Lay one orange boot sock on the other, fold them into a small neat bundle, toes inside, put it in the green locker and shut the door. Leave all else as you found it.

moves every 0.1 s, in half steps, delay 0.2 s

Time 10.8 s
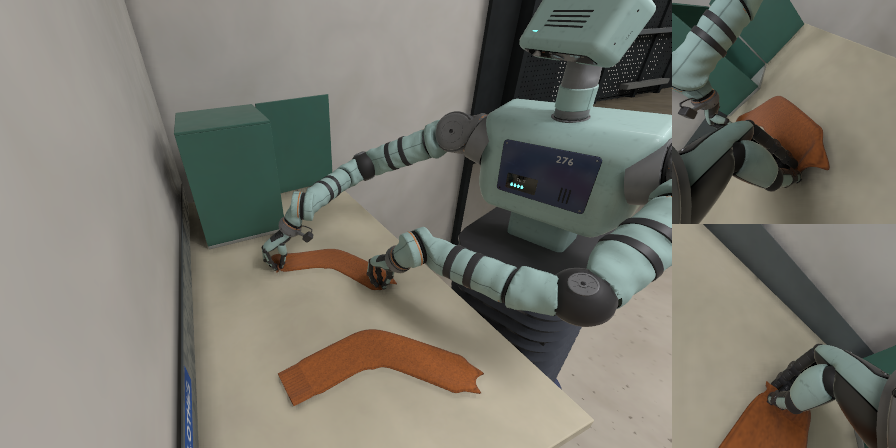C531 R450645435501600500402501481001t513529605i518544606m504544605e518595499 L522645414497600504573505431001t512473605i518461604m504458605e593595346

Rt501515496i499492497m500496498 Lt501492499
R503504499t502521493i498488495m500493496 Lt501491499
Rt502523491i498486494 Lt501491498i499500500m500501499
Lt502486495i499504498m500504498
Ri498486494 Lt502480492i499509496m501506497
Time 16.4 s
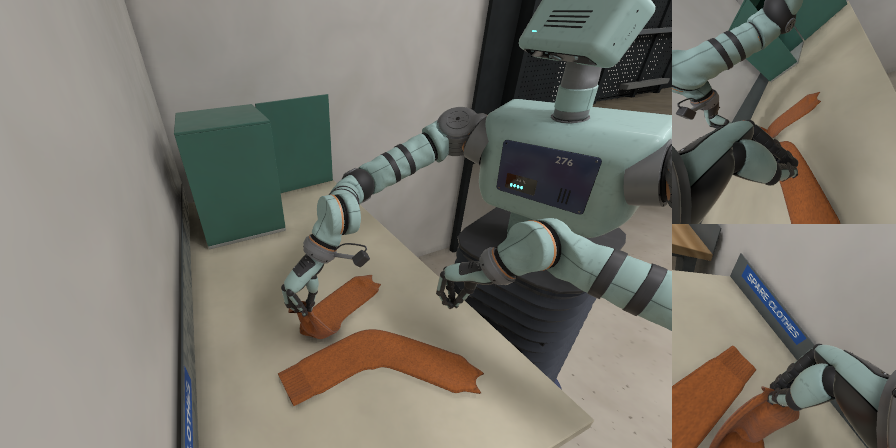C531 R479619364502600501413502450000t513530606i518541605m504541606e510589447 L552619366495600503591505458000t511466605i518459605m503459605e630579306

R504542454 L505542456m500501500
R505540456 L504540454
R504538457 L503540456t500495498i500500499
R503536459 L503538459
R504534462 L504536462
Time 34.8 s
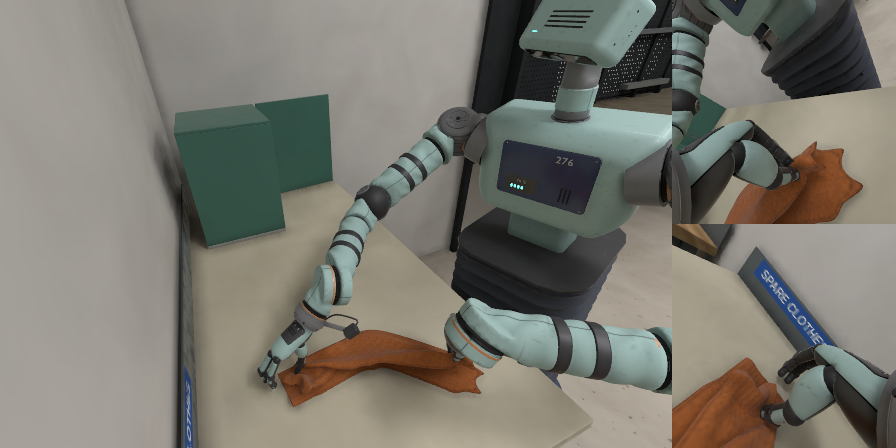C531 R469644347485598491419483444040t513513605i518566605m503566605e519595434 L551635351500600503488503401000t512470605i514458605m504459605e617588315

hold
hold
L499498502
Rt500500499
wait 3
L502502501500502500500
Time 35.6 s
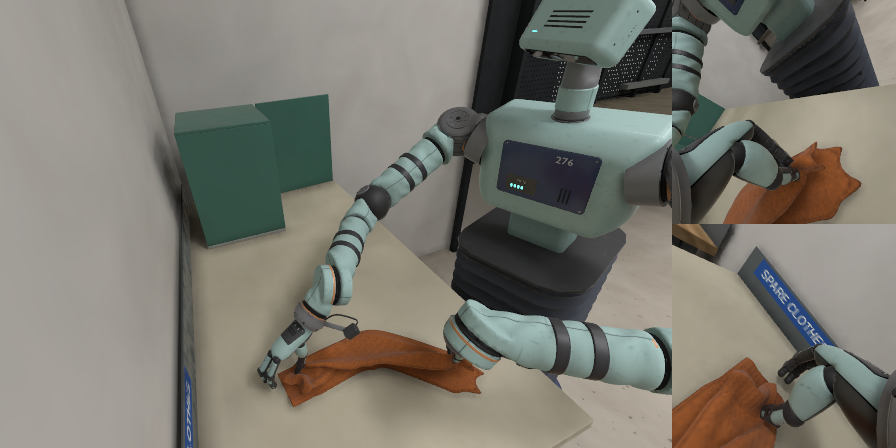C531 R469644347485598491419483444040t513513604i518566605m503566605e519595434 L551635351500600503488502401000t512470605i514458605m504459605e616588315

L503508499
L504514498500504500500
Rt500500501 L504518498500508500500
L504520498500508500500
L504520498500508500500
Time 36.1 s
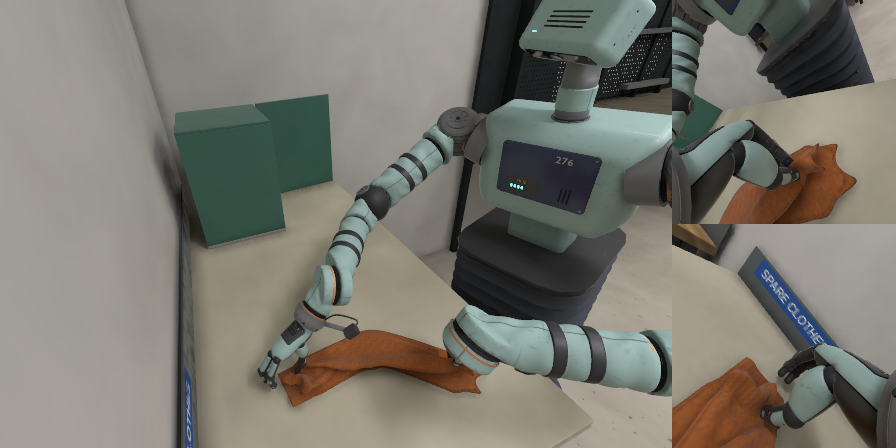C531 R469644347485598491419483444040t513513604i518566605m503566605e519595434 L551638351500600503485503401000t512470605i514458605m504459605e616589316

L504516498
L503512499497504501500
hold
hold
hold
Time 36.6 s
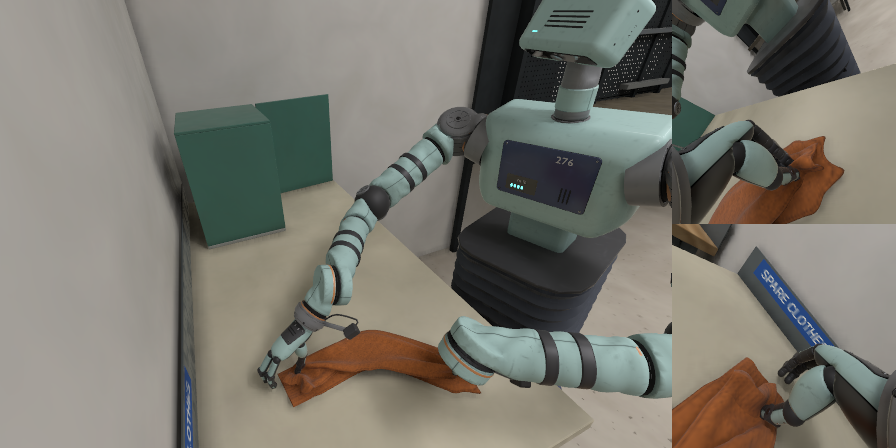C531 R469644347485598491419483444040t513513605i518566605m503566605e519595434 L552643350500600502480502402000t512470605i514458605m504459605e615592318

Lt502484494i502509496m500502498
Lt501498498i503497500m499490501
Lt501513500i502479502m499478501
L502498501t500519500i502474501m499475501
Lt500520500i501478499
Lt500512500i501489498
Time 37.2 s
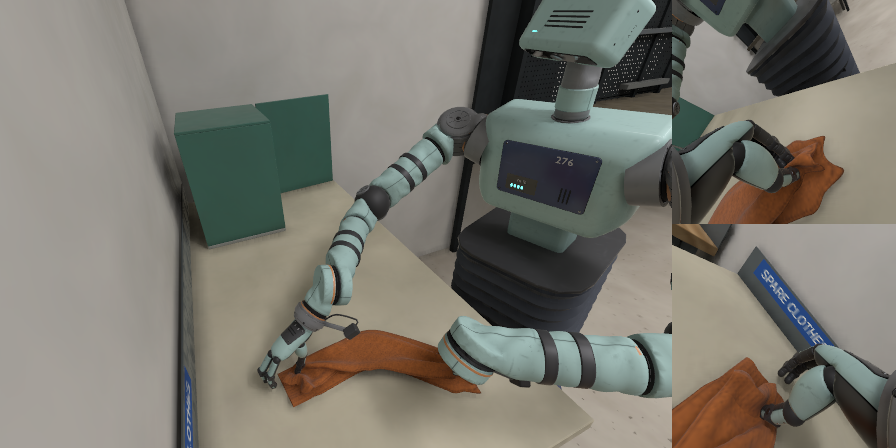C531 R469644347485598491419483444040t513513605i518566605m503566605e519595434 L552643350500600502480502402014t513474604i517448607m503446606e615592318

Lt500505500i501497499
Lt500501500
hold
Rt500499499
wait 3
L503496499
Rt500500501 L504496501
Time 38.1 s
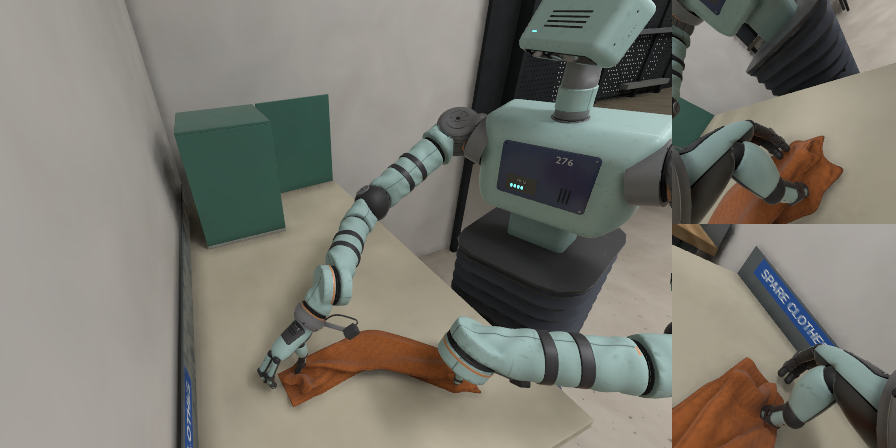C531 R469644347485598491419483444041t513512604i518566605m503566605e519595434 L552643350500600502480502402044t513489604i518432605m503433606e615592318

L504496501
R503494502 L503496499
R502486501 L503496499
R504474501 L504492501
R509458501501502496500 L504486501
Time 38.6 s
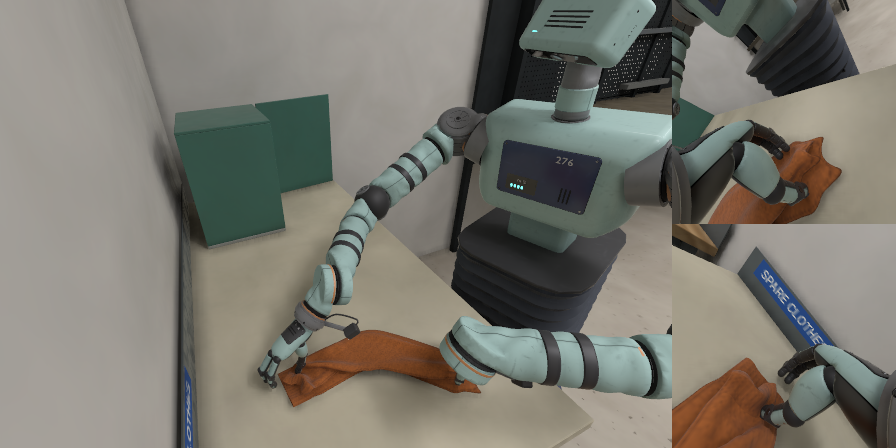C531 R469643347485598491419483444041t513513605i518566605m503566605e518595435 L552643349500600502480502402044t513489604i518432605m503433606e616592317

R516450498506506487500 L504478501502496501500
R526450493514508478500 L507472500502490501500
R529458493515508477500 L508476498501480498500
R525468495511508483500 L506484499501470498500
R516480498507506490500 L504492501502466501500
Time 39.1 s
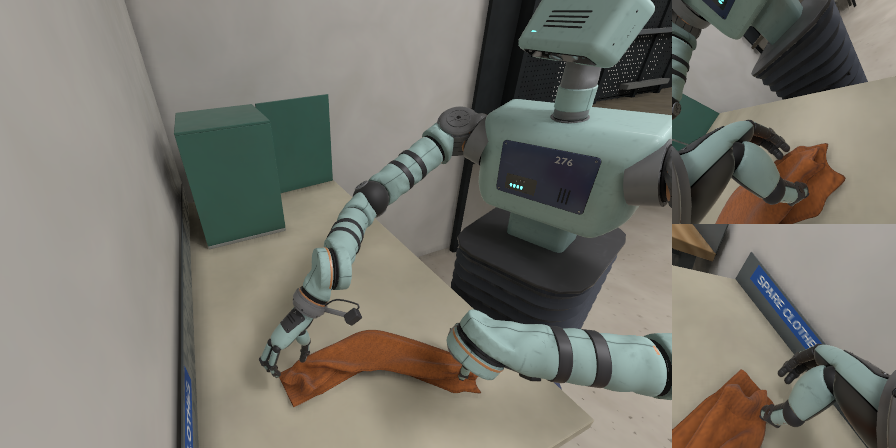C531 R473633346497600497415496447041t513512605i518566605m503566605e518591432 L553638349500600502485502401044t513489604i518432605m503433606e618590315

L504494501502466501500
L504496501502466501500
L504496501502466501500
L504498501502464501500
L506498499502464501500
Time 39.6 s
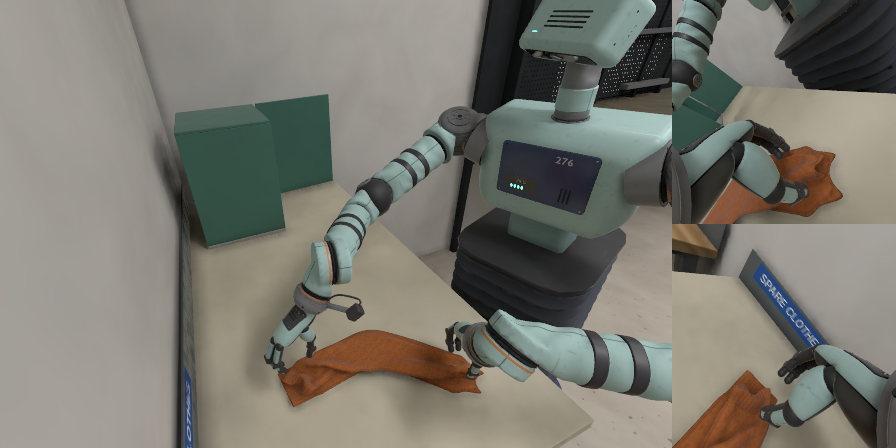C531 R475630345503600502413504450041t513512605i518566605m503566605e519588428 L554637349499600503517504402044t513489604i518432605m503433606e626591312

L506496499502466501500
L506498502502466501500
L504498501502466501500
L504498501502466501500
L504498501502466501500
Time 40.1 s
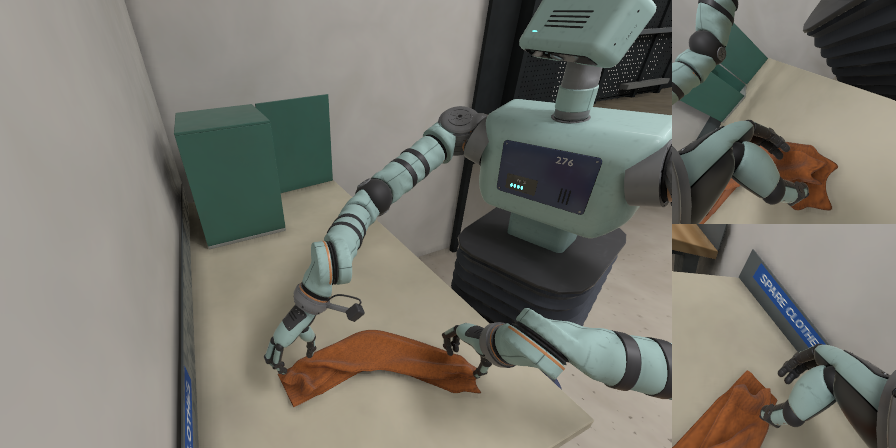C531 R475630345503600502413504450041t513512605i518566605m503566605e519588428 L555637348497600504549505413044t513489604i518432605m503433606e635593309

L503498502502464501500
L503496502502464501500
L506498502502466501500
L506498502502466501500
L504498501500466500500
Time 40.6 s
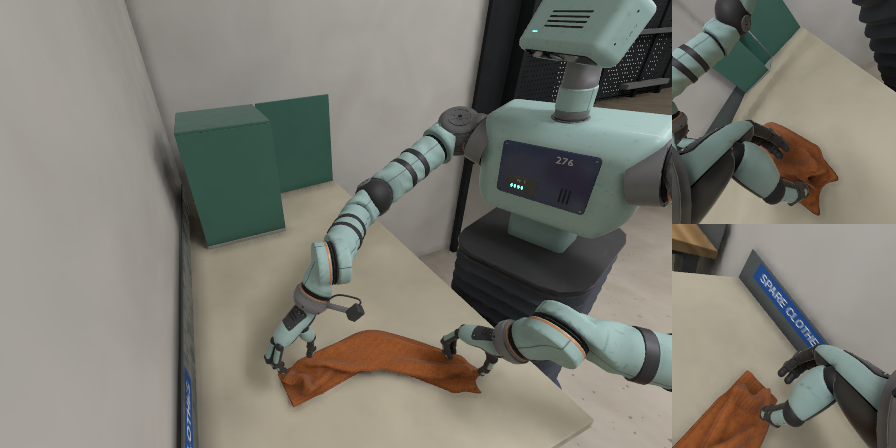C531 R475630345503600502413504450041t513512605i518566605m503566605e519588428 L556637348495600504575507435044t513489604i518432605m503433606e643593308

L504498501500470500500
L503496502502480501500
L502496501500488500500
L501498503
L501498503
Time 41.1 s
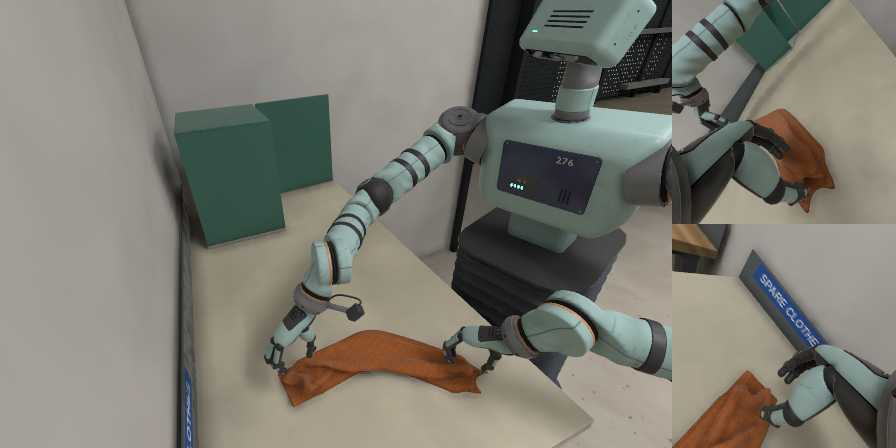C531 R475630345503600502413504450041t513512605i518566605m503566605e519588428 L556637348493600504590508456044t513489604i518432605m503433606e647594308

hold
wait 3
R501496506
Re497490498
hold
hold
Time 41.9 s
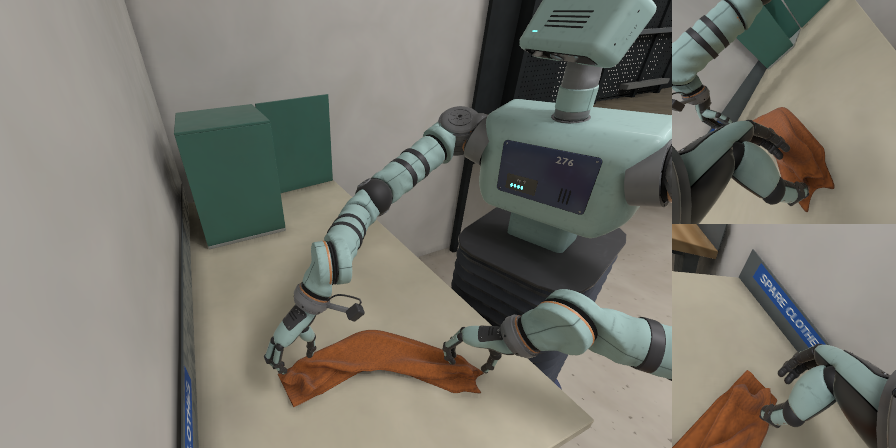C531 R475630346503600502413503450041t513512605i518566605m503566605e519588428 L556637348494600503590507457044t513489604i518432605m503433606e647595308

hold
R501480503 L498510503
R502458501 L495522504
R502432501501500498500 L496526502
R501412503 L499526502
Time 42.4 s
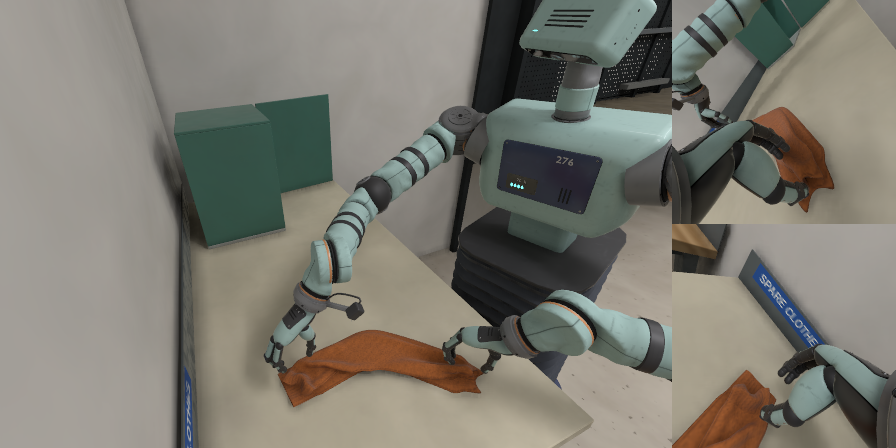C531 R475628346503600502413503450041t513512605i518566605m503566605e518586428 L556638348494600503590507457044t513489604i518432605m503433606e647595308

R503402502 L501522503
R504404501 L501514503
R502426501 L502506501
R501450503 L502502501m501499500
R501474503
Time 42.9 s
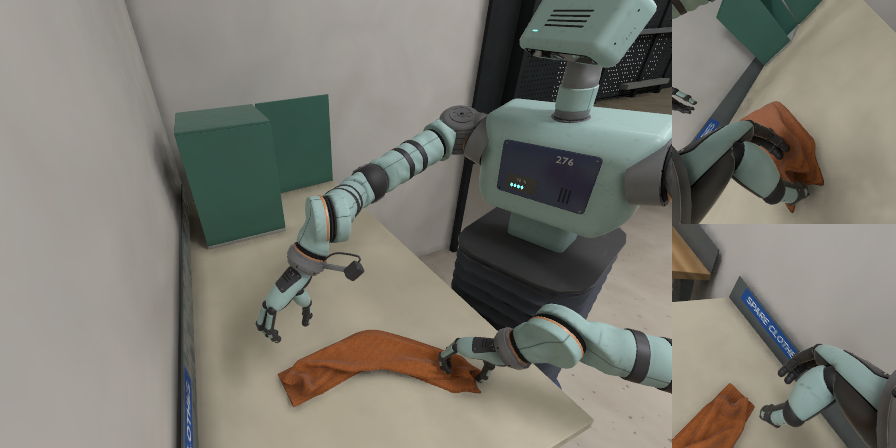C531 R476606345504600502413504450041t513512605i518566605m503566605e516577426 L555645348494600503590507457044t513489604i518432605m503433605e647599310

hold
Li499500500
hold
Lt500497500i500503500m500502500
L501502503t500495500i500505500m500505500
L498502503i500505500
L498502503t500495500i500505500m500504500
